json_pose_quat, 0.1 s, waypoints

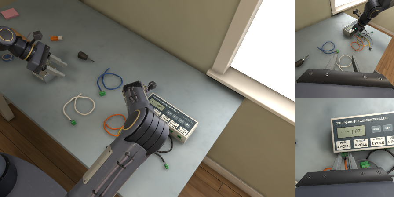R 608 -103 45, 31 -3 -95, -9 -100 0, 20. L 485 207 217, 44 -63 -64, -82 -58 0, 46. Camera 53 -392 969, 55 27 -79, 55 -83 9
{"right": {"position": [0.608, -0.103, 0.045], "rotation": [0.007, 0.987, -0.044, 0.157], "gripper": 0.020}, "left": {"position": [0.485, 0.207, 0.217], "rotation": [0.195, 0.804, -0.418, 0.377], "gripper": 0.046}}

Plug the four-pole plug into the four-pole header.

{"right": {"position": [0.612, -0.103, 0.043], "rotation": [0.007, 0.985, -0.058, 0.163], "gripper": 0.000}}
